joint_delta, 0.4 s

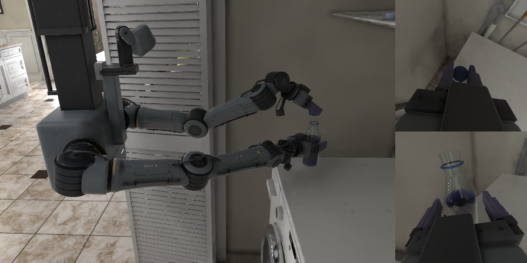R joints 78 -10 -70 25 -10 6 64, 828 161 954, 72 68 -14, 68 -73 0, 94. L joints 79 -10 -18 45 45 -74 -13, 824 157 1090, 77 20 -60, 25 -97 0, 34. Torso joints 312. Base. Camera 391 -996 1502, -2 92 -39, 100 0 -4

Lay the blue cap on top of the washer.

R503497499492498507499499 L466506447589553438462466 B500500500
